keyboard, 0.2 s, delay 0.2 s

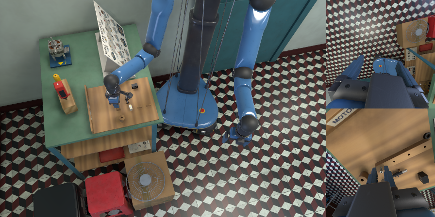R -208 1290 693, 0 100 0, 6 0 100, 22. L 411 1226 453, 0 100 0, -99 0 15, 94. Base. Camera 1356, 4 89 46, 100 -4 0

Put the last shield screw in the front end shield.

R> x22
